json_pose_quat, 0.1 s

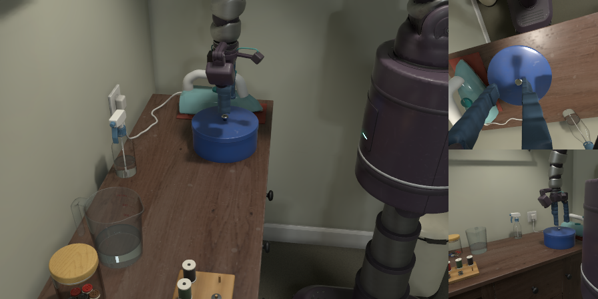R 515 -141 138, 2 -6 -100, 7 100 -6, 62. Camera 369 1045 778, 10 -83 -55, -99 -12 0
{"arm": {"position": [0.515, -0.141, 0.138], "rotation": [0.010, 0.034, 0.999, -0.029], "gripper": 0.062}}

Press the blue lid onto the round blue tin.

{"arm": {"position": [0.517, -0.142, 0.171], "rotation": [0.047, 0.030, 0.997, -0.046], "gripper": 0.092}}
